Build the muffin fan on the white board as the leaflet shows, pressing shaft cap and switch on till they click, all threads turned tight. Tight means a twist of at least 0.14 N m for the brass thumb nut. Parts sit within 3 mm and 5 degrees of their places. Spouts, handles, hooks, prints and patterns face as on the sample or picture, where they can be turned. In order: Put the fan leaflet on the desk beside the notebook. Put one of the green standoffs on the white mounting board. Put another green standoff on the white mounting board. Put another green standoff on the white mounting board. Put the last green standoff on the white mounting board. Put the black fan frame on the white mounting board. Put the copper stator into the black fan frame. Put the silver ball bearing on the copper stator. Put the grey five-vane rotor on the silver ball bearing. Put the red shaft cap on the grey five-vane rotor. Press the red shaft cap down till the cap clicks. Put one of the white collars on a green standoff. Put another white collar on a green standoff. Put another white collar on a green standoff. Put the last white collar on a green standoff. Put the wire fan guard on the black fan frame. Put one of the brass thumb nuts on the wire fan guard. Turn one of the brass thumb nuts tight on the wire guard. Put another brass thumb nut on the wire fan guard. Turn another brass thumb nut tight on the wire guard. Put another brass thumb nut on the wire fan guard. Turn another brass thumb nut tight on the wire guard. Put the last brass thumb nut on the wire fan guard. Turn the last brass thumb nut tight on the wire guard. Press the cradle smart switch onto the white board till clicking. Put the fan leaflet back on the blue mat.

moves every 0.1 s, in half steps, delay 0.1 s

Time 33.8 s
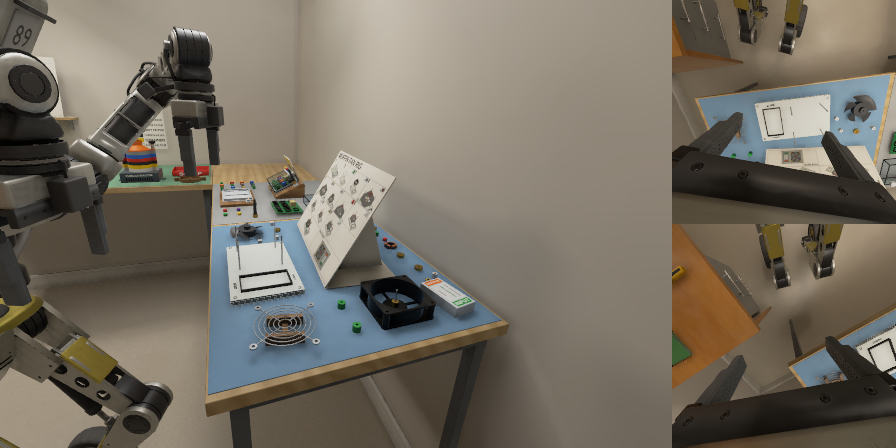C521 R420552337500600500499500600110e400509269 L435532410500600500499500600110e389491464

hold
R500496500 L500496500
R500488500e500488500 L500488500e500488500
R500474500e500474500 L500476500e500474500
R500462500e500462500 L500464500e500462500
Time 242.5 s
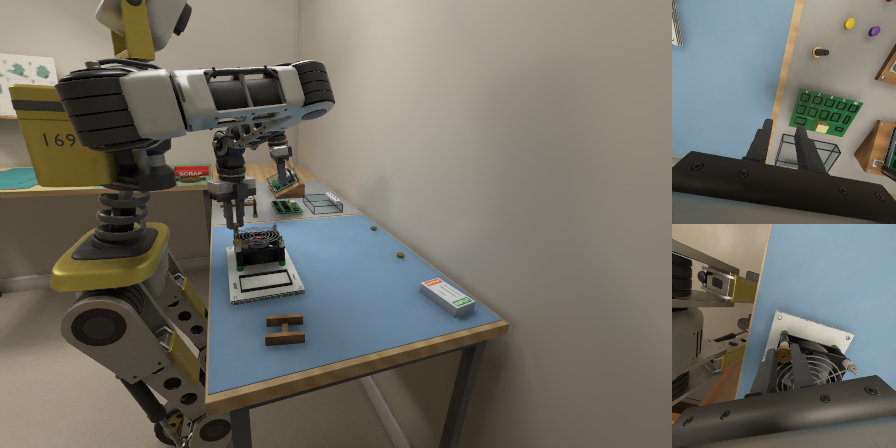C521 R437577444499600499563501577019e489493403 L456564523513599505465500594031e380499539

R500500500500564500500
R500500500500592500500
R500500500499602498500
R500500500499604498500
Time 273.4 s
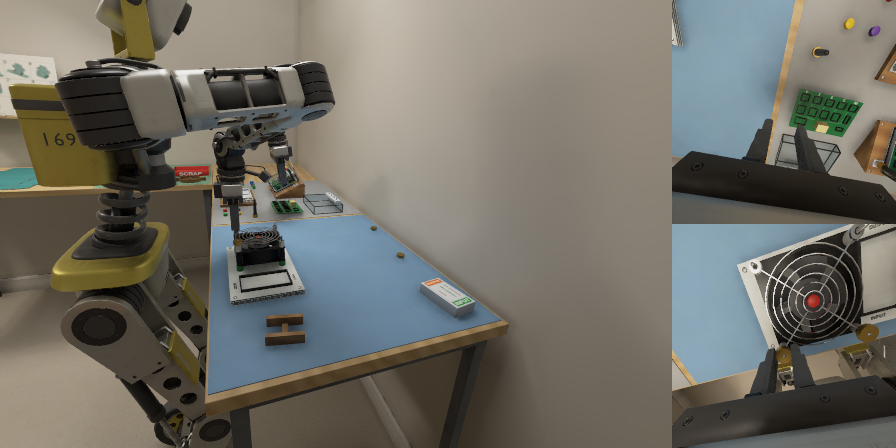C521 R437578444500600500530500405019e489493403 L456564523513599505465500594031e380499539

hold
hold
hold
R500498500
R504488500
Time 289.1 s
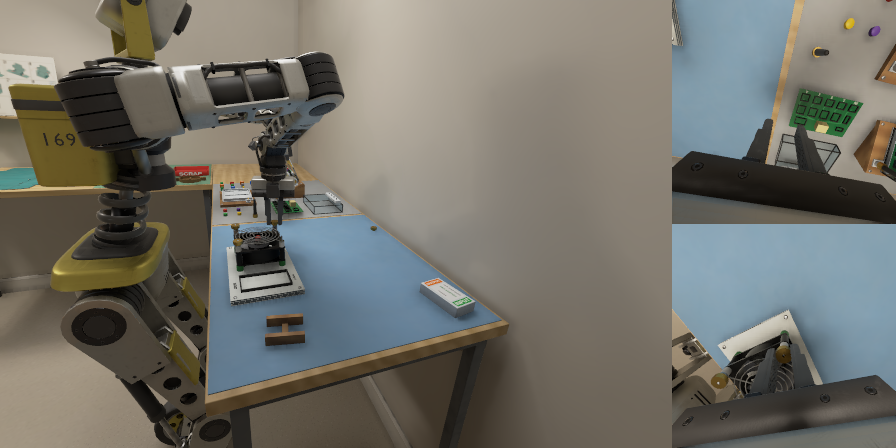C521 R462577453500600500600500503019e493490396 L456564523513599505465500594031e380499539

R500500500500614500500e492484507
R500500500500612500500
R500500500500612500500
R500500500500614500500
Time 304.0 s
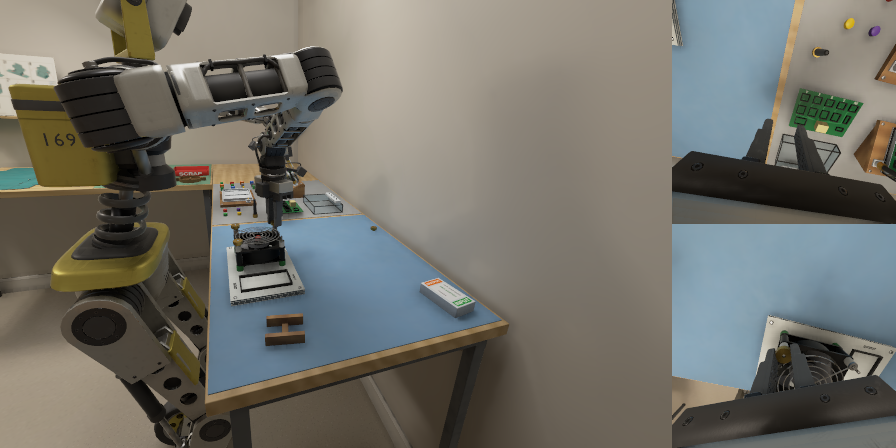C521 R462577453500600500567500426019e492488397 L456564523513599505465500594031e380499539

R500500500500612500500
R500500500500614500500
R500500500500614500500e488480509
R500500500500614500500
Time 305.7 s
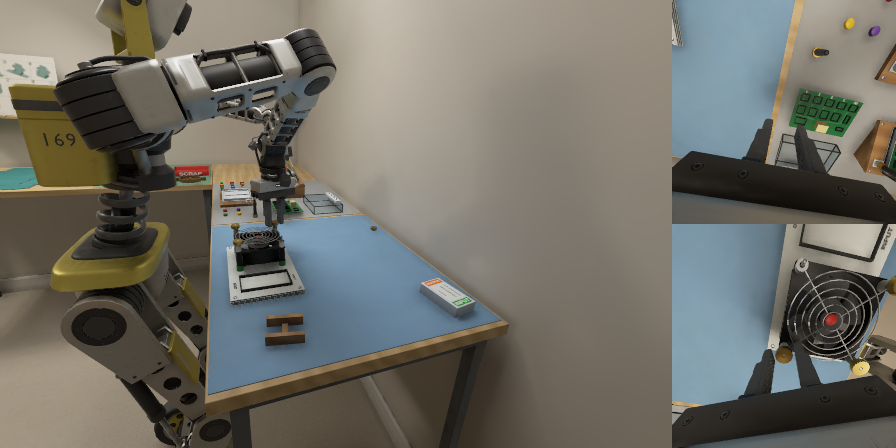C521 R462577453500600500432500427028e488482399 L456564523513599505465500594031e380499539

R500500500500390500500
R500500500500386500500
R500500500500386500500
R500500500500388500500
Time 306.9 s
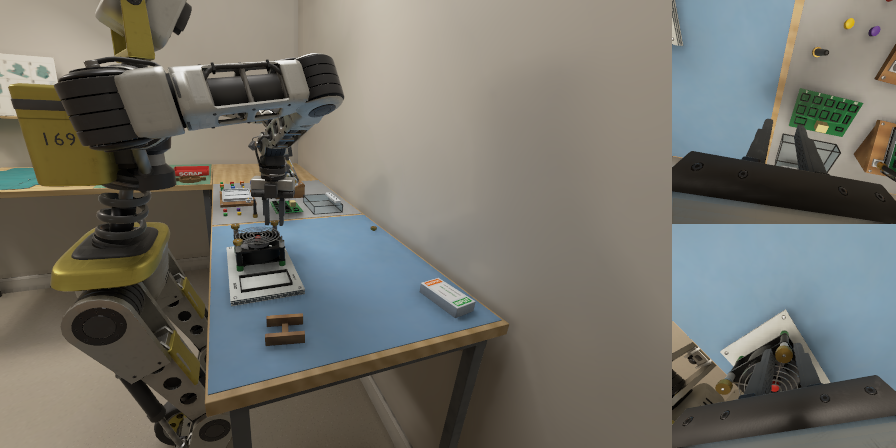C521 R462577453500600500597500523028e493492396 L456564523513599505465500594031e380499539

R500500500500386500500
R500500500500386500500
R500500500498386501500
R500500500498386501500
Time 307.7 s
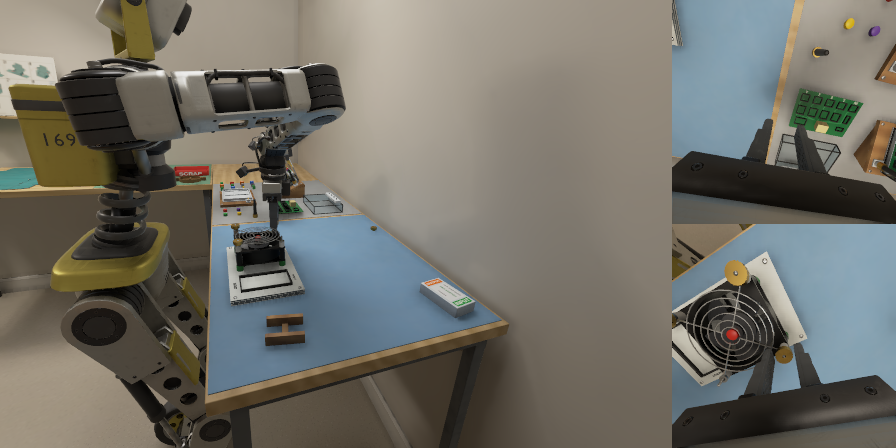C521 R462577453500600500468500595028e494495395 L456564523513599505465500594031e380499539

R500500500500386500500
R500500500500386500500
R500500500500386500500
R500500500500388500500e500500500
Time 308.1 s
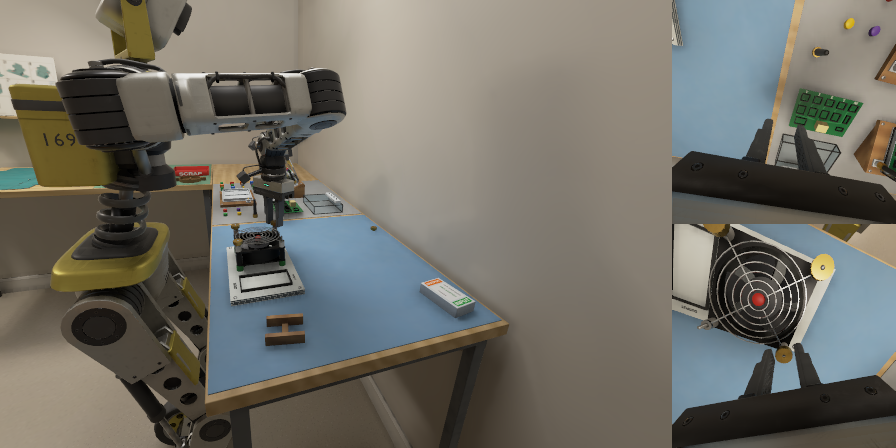C521 R462577453500600500413500549028e494496394 L456564523513599505465500594031e380499539

R500500500500388500500
R500500500500394500500
R500500500500432500500
R500500500500474500500
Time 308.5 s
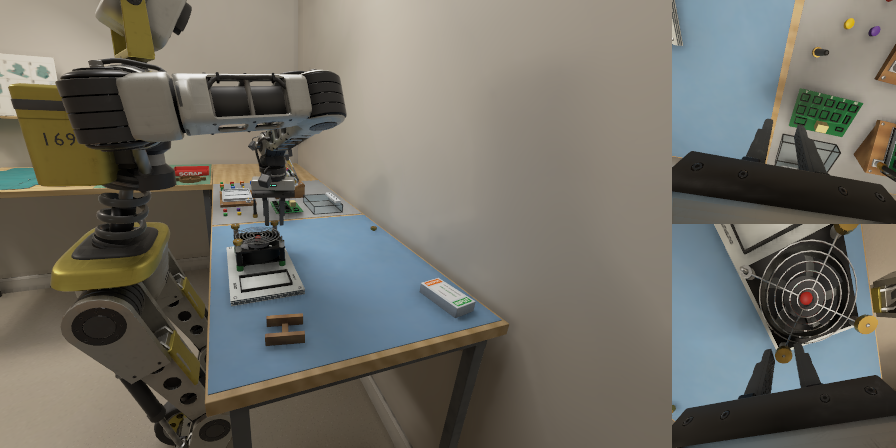C521 R462577453500600500404500471028e495497394 L456564523513599505465500594031e380499539

hold
R500500500500500500472
hold
hold
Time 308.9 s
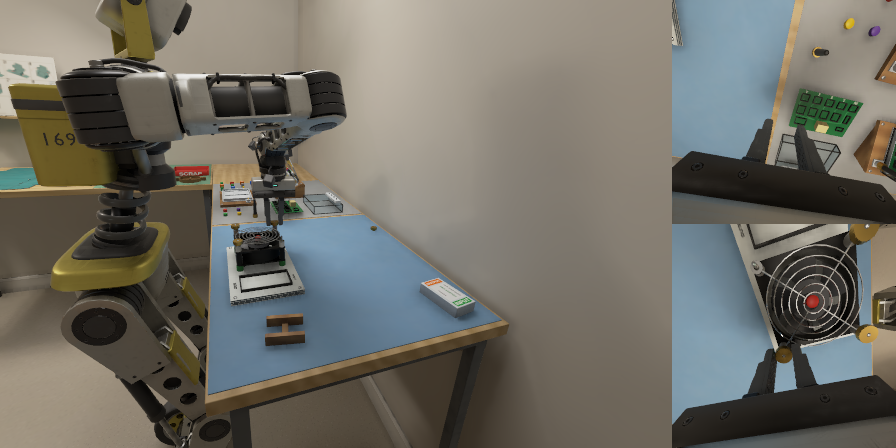C521 R462577453500600500405500469021e495497394 L456564523513599505465500594031e380499539

hold
R500500500500508500500
R500500500500548500500
R500500500500588500500
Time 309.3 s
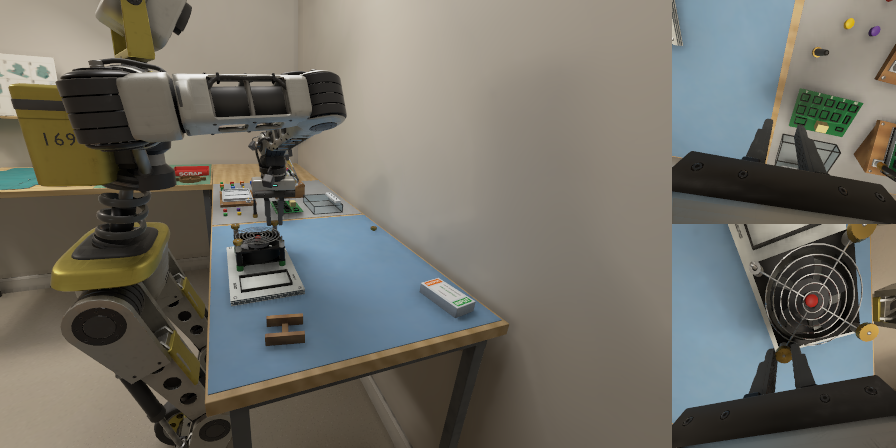C521 R462577453500600500403500475021e495497394 L456564523513599505465500594031e380499539

R500500500500608500500e497490503
R500500500500612500500
R500500500500614500500
R500500500500614500500
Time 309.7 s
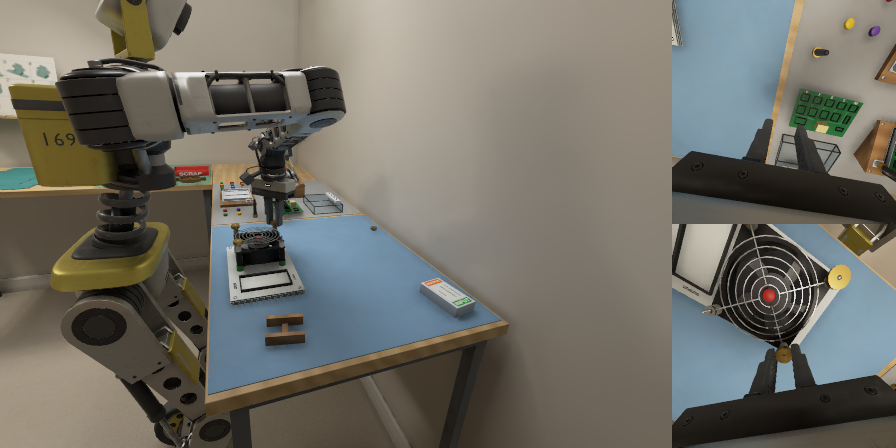C521 R462577453500600500414500551021e494496394 L456564523513599505465500594031e380499539

R500500500500614500500
R500500500500614500500
R500500500500614500500
R500500500500614500500e497490503
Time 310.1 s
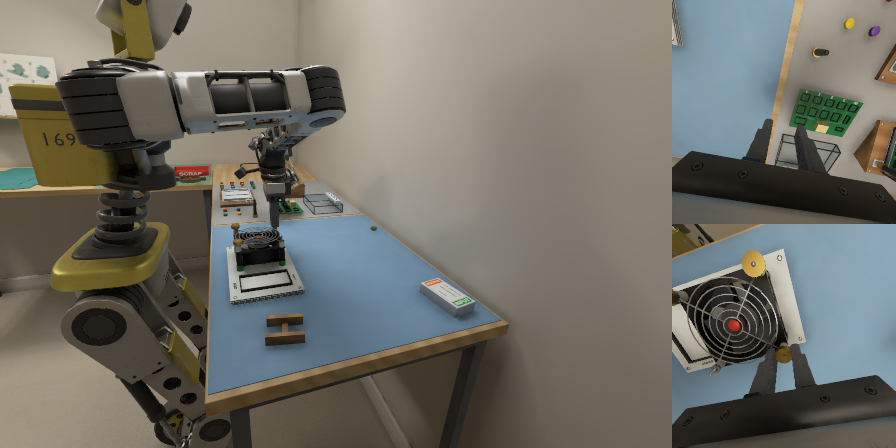C521 R462577453500600500480500598021e494495395 L456564523513599505465500594031e380499539

R500500500500614500500
R500500500500614500500
R500500500500614500500
R500500500500612500500
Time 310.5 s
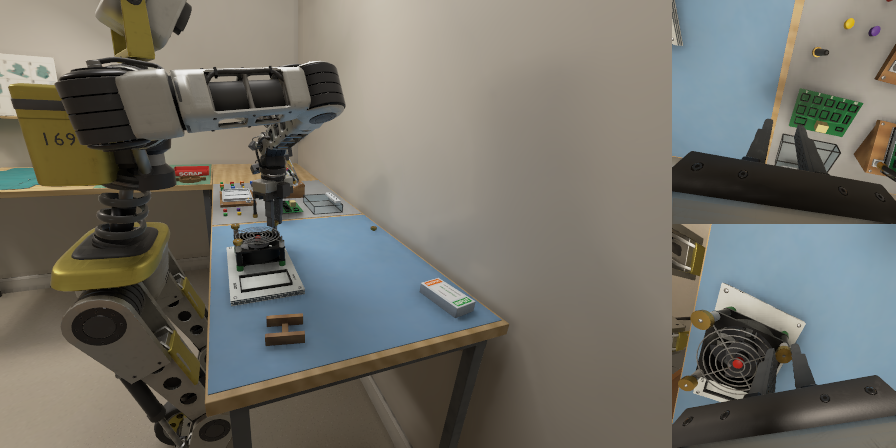C521 R462577453500600500559500581021e494494395 L456564523513599505465500594031e380499539

R500500500500612500500e495486504
R500500500500614500500
R500500500500614500500
R500500500500614500500
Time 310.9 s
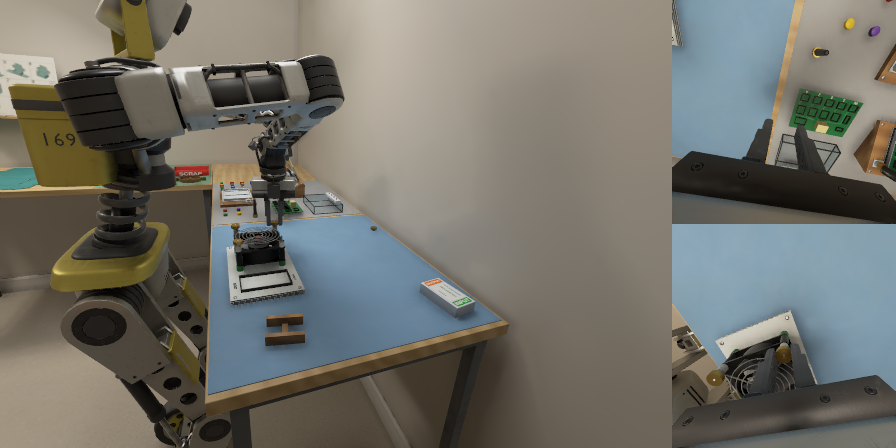C521 R462577453500600500599500511021e493492396 L456564523513599505465500594031e380499539

R500500500500614500500
R500500500500614500500
R500500500500614500500
R500500500500612500500e492484507
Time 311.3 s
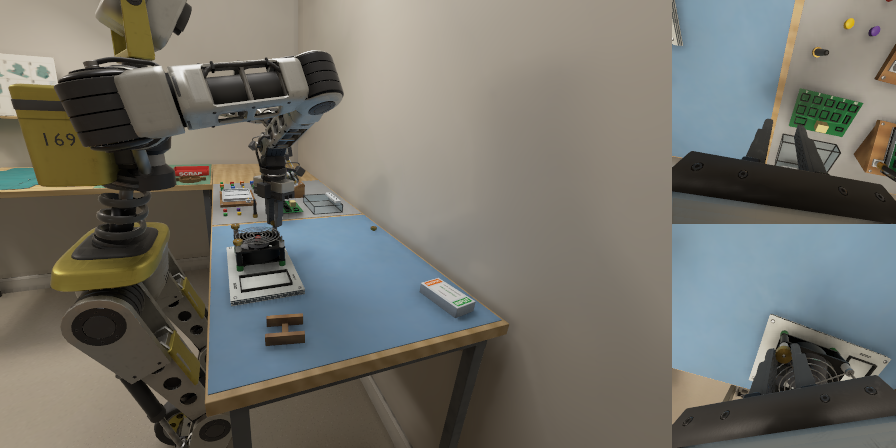C521 R462578453500600500575500434021e492490396 L456564523513599505465500594031e380499539

R500500500500612500500
R500500500500614500500
R500500500500614500500
R500500500500614500500
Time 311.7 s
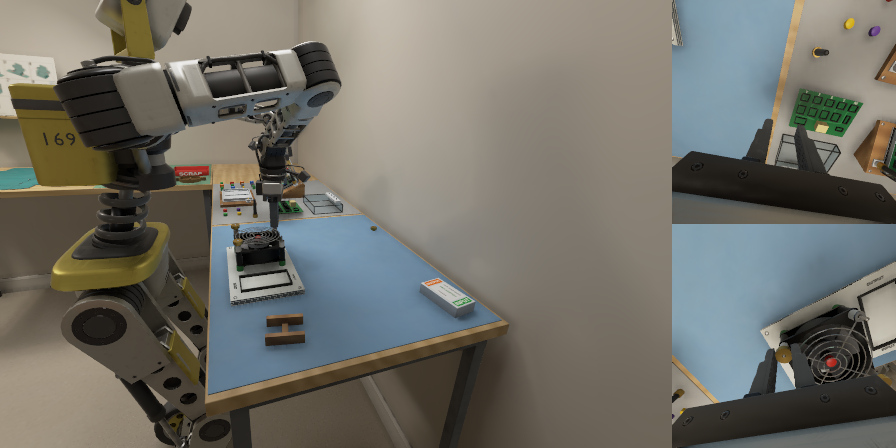C521 R462578453500600500491500400021e491486398 L456564523513599505465500594031e380499539

R500500500500614500500
R500500500500606500500
R500500500500568500500
hold
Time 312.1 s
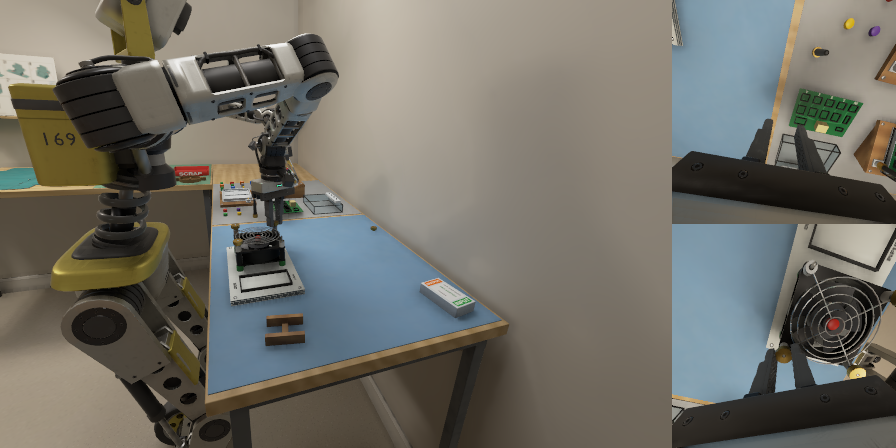C521 R462578453500600500431500428021e489484399 L456564523513599505465500594031e380499539

hold
hold
R500500500500500500510
R500500500500500500507
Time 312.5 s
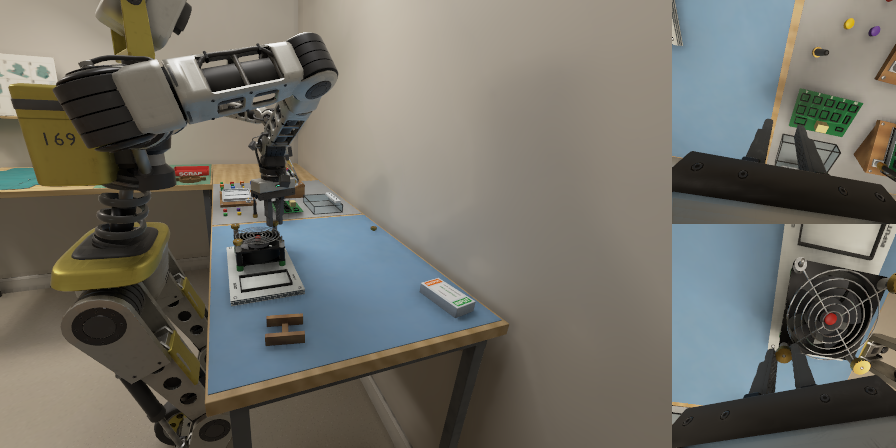C521 R462578453500600500428500431024e489484399 L456564523513599505465500594031e380499539

hold
hold
R500500500500476500500
R500500500500434500500
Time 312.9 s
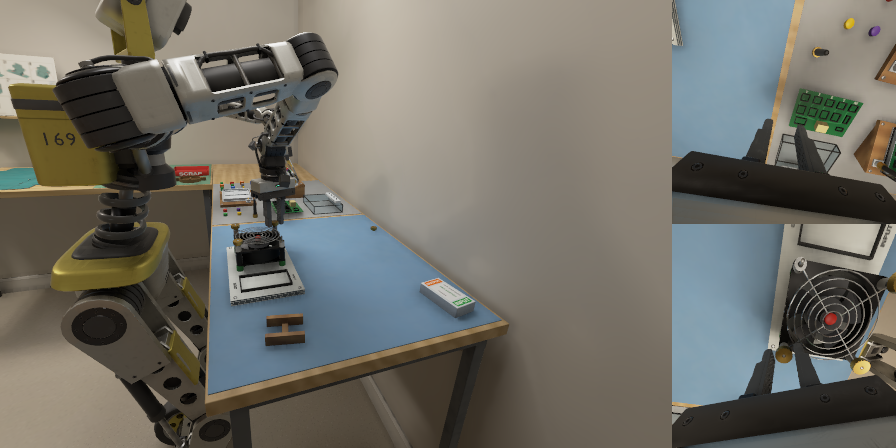C521 R462578453500600500429500430028e489484399 L456564523513599505465500594031e380499539

R500500500500402500500
R500500500500392500500
R500500500500390500500e504510499
R500500500500390500500
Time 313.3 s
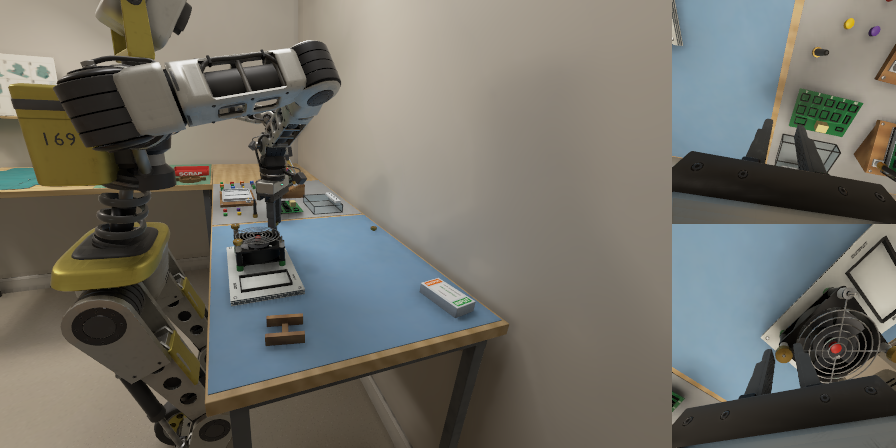C521 R462578453500600500491500400028e491486398 L456564523513599505465500594031e380499539

R500500500500390500500
R500500500500392500500
R500500500500392500500
R500500500500390500500
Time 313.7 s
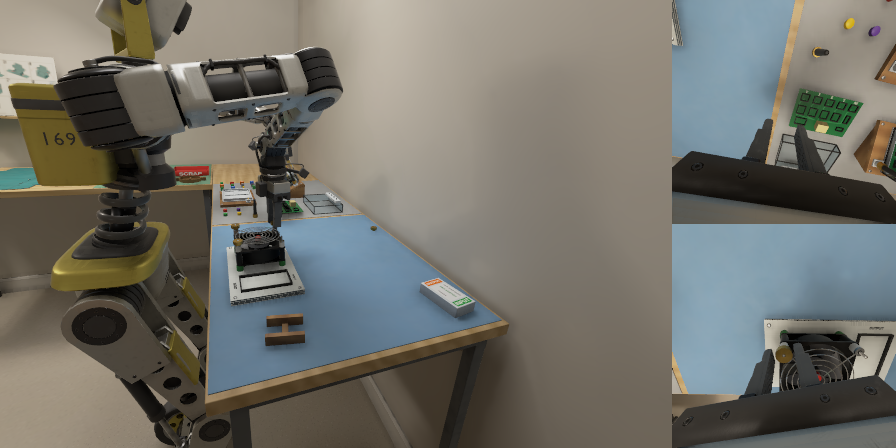C521 R462577453500600500565500424028e492489397 L456564523513599505465500594031e380499539

R500500500500390500500
R500500500500392500500
R500500500500392500500
R500500500500390500500
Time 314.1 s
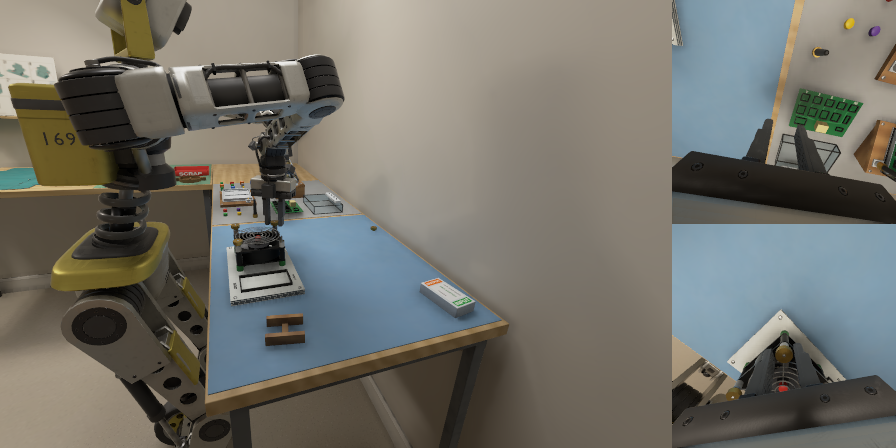C521 R462578453500600500600500494028e493491396 L456564523513599505465500594031e380499539

R500500500500414500500
R498500501500458500500
R500500500500488500500
hold
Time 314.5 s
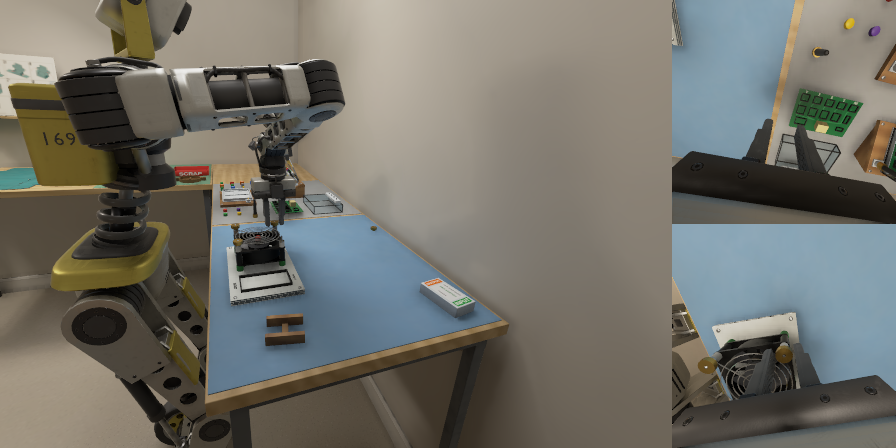C521 R462577453500600500591500542028e493493395 L456564523513599505465500594031e380499539

R500500500500500500472
hold
hold
hold
R500500500500524500500e498492501
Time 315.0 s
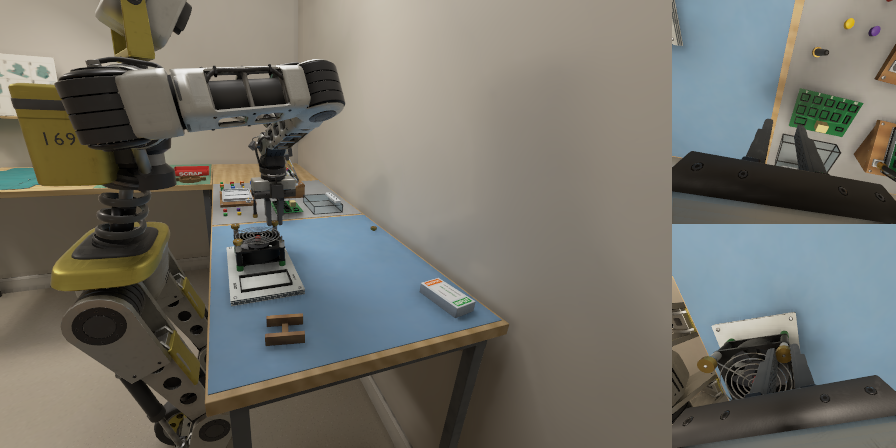C521 R462577453500600500591500542019e493493395 L456564523513599505465500594031e380499539

R500500500500564500500
R500500500500592500500
R500500500500602500500
R500500500500604500500
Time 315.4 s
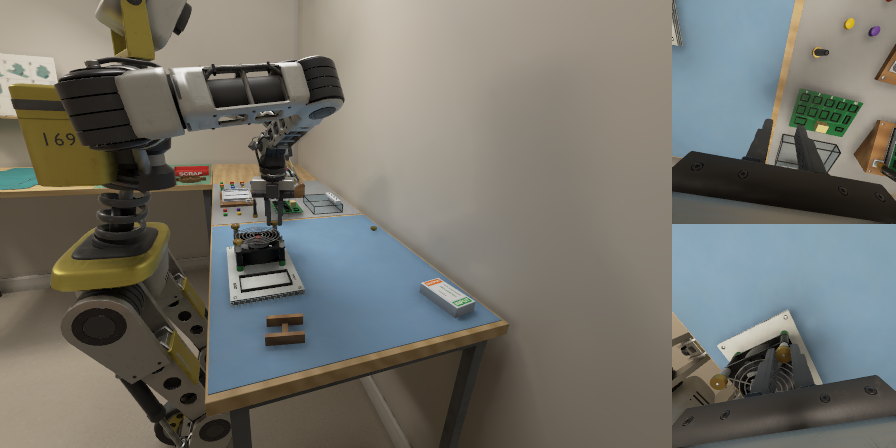C521 R462577453500600500600500505019e493492396 L456564523513599505465500594031e380499539

R500500500500606500500e495488504
R500502500500606500500
R500502500500604500500
R500502500500604500500
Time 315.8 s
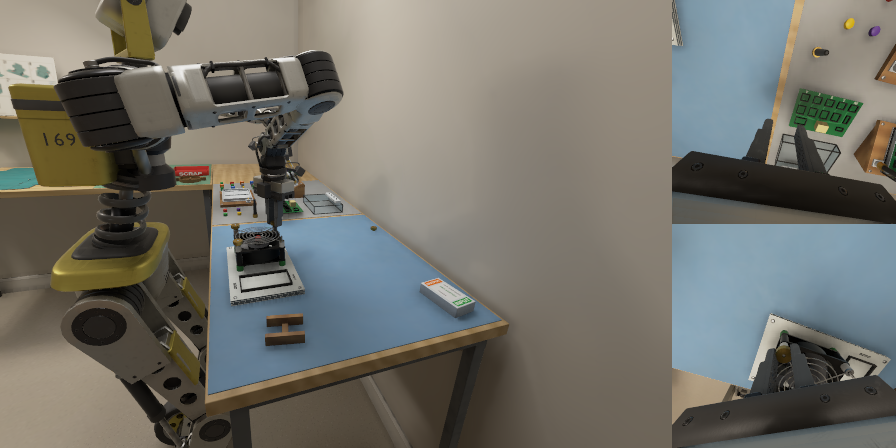C521 R462577453500600500569500428019e492489397 L456564523513599505465500594031e380499539

R500502500500606500500
R500502500500590500500
R500502500500562500500e492488507
R500500500500534500500
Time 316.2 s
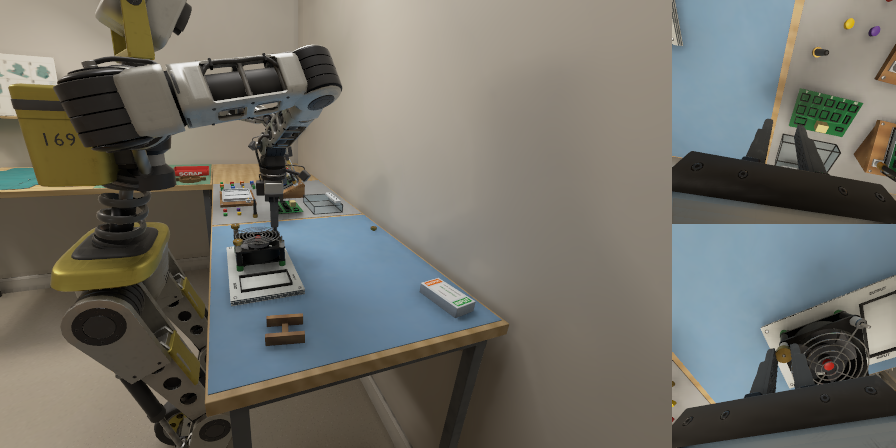C521 R462578453500600500511500401019e491487397 L456564523513599505465500594031e380499539

R500500500500516500500
hold
hold
R500500500500504500512 L500500500494458496507
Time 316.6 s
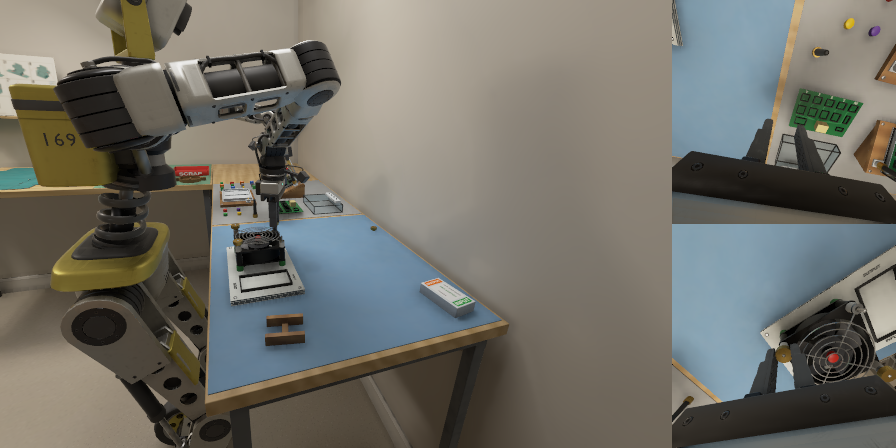C521 R462578453500600500502500400019e491486398 L456564523513599505465500594031e380499539

R500498500 L500500500489418494500
R503484497 L500500500487400494500
R507466491500498500500 L500500500485400495500
R521452466500492500500 L500500500485400495500
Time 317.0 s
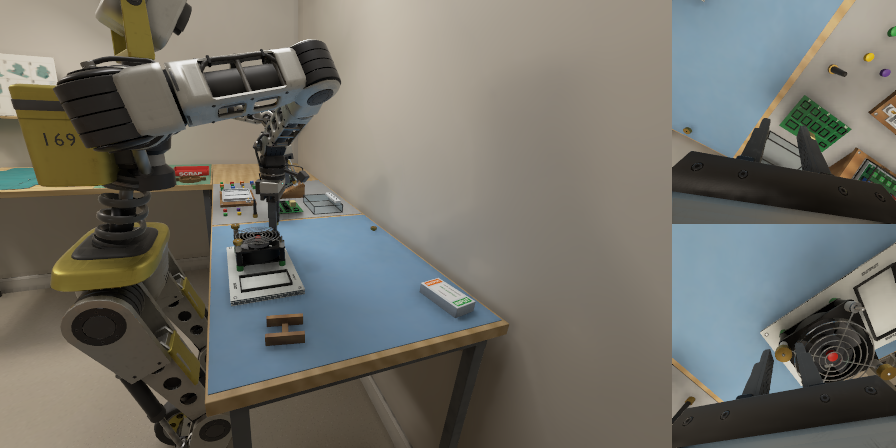C521 R462576453500600500501500400031e491486397 L456564523514599505426507567038e379500539

R535448441501484497500 L502500499487406494500
R546456421503480497500 L516498496490434496500
R549468414503476497500 L531500492491464495500e525484503
R552476410501476497500 L554506489490476491500
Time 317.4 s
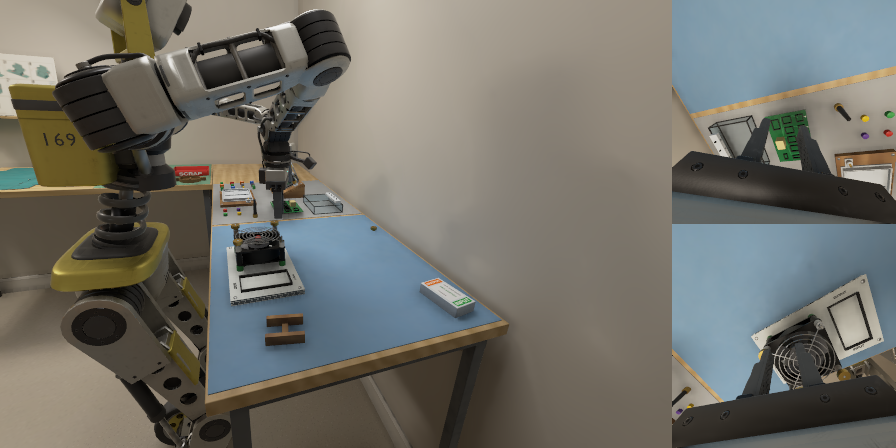C521 R469565439502600502513502401031e496477377 L458563522515599504401514506038e382499539

R554482409501476497500 L572510486489472487500
R555486407501474497500 L581514483484468487500
R554488408501474497500 L583516482484468487500
R554490408503476497500 L583518482484468487500
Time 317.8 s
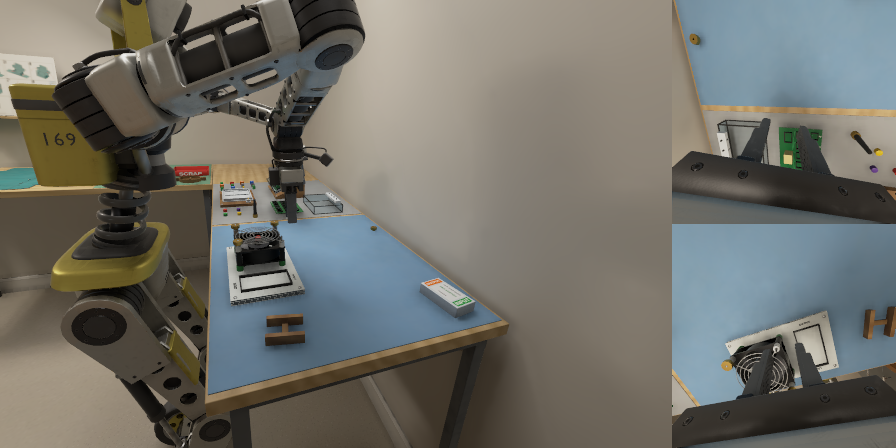C521 R479562422503600504529503404031e498476358 L471565519521598500403521486038e392496539

R554494408502476495500e476508380 L583518482482468488500e566494493
R555496407500474496500e467512384 L583518482480468488500
R554496409500474496500e460534384 L582520484481468490500
R554498408500474496500e454552385 L582520484481468490500
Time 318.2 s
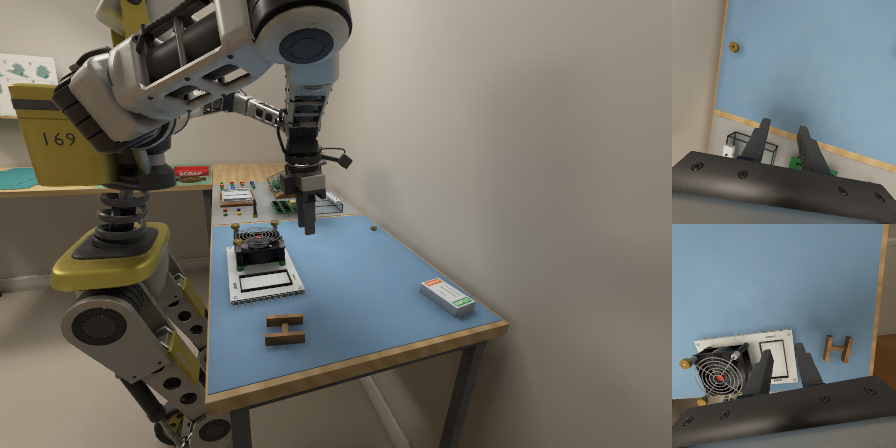C521 R492560399505600507548504412031e490480325 L491570515531595492413525458038e410496537

R555500407502474495500e444560393 L583520482480468488500
R555502407502476495500e439560406 L583520482480468488500
R554504408500476496500 L582522484479470491500
R554506409500474494500 L582522484477470492500
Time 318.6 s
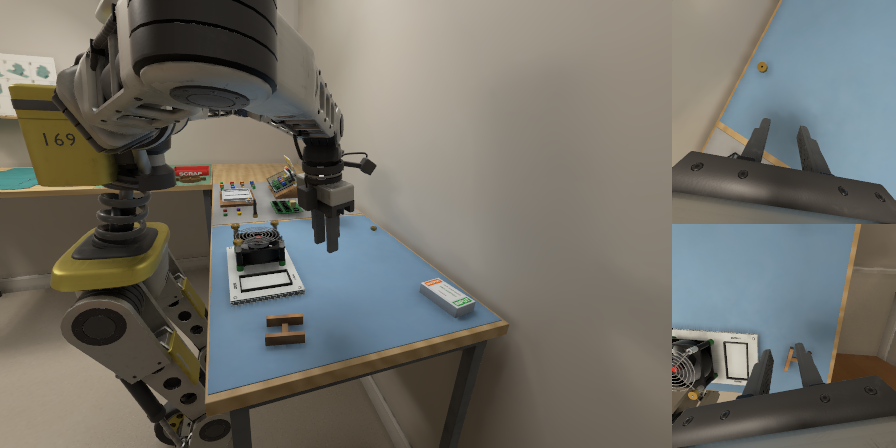C521 R503560379507599510563503423031e477492305 L509574510540591486427522435038e423500532

R551508413500476494500 L582524484477470492500
R545510424500480496500 L581524483475470493500
R535510441500484496500 L581526483475472493500
R521510466499490498500 L578528486476474494500
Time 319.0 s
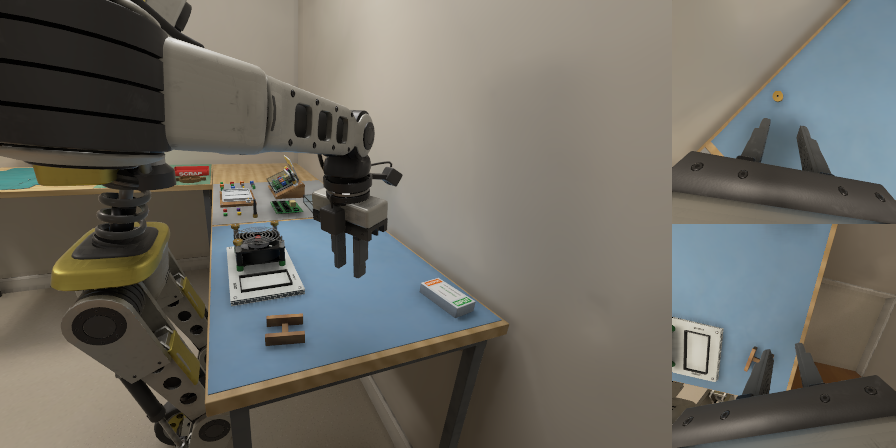C521 R512562363509599511574501433031e468498297 L524579507547586481442513419038e432506527

R511508485499494498500 L570526487479476496500
R505504496 L550524491485484495500
R501502497 L530520494492490497500
L514514499
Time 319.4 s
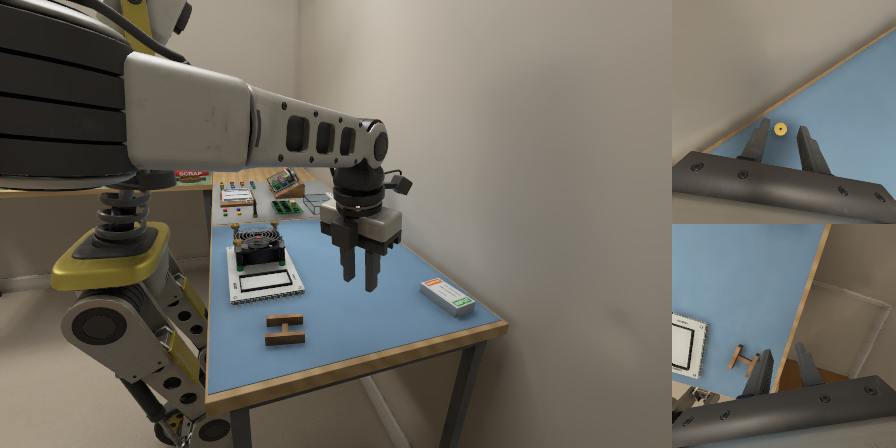C521 R515563358509599512578500437031e465500296 L539585504553582476457501410038e442515518

L506508500497498499500
hold
hold
hold
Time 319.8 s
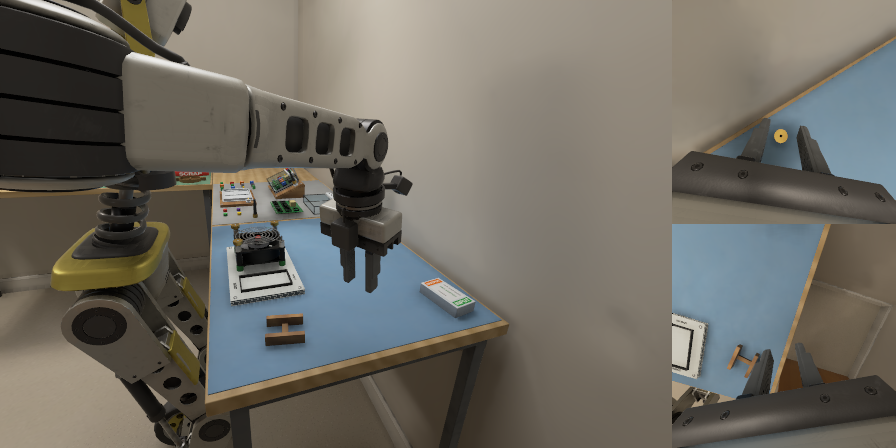C521 R515563358510599512578500437031e465500296 L541587503554581475459499409038e443518516

L498510501
L497524499
L497538499
L499542498
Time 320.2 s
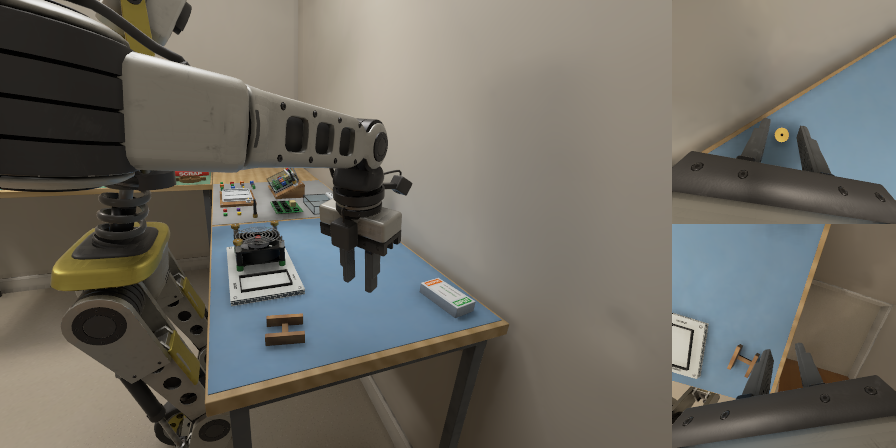C521 R515563358510599512578500437031e465500296 L540590503554581476459500409038e443519515

L500536500502500499500
L500524500
hold
hold
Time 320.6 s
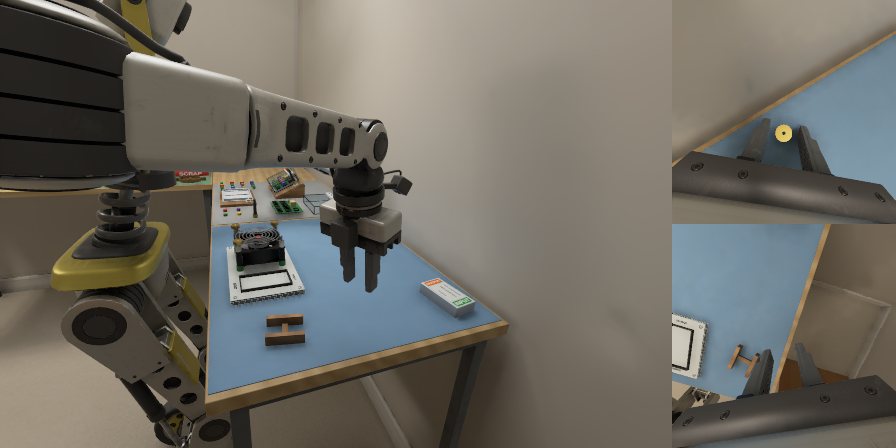C521 R515563358510599512578500437031e465500296 L540597503554581476459500409038e444524513

hold
L500500500500500500462
hold
hold
hold
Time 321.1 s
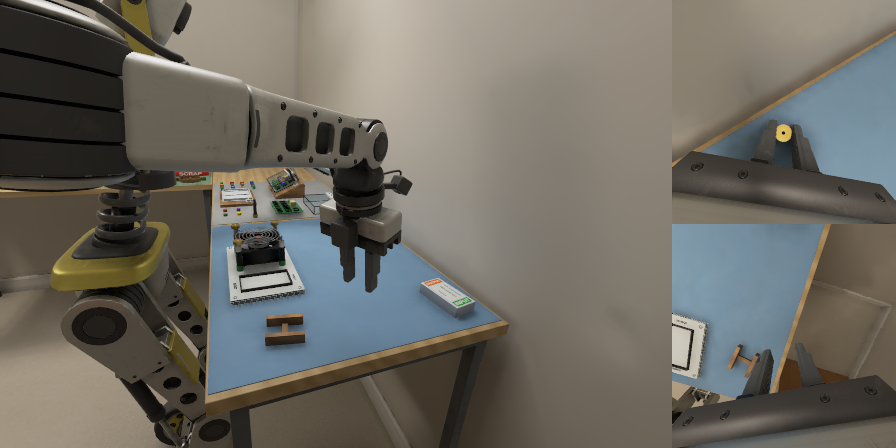C521 R515563358510599512578500437031e465500296 L540597503554581476459500409019e444524513

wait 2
L496484495
L488468486501498502500
L471456464501492502500
L452456444501488502500
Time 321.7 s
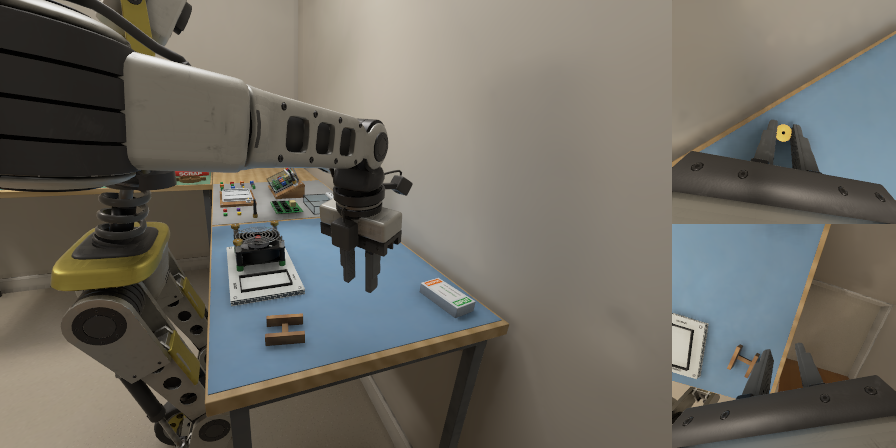C521 R515563358510599512578500437031e465500296 L539593502554581477460501408019e443521515

L442460435499488503500e485406527
L438466432499488503500e487418516
L432470428500486504500e481454516
L432468422499484503500e472486522
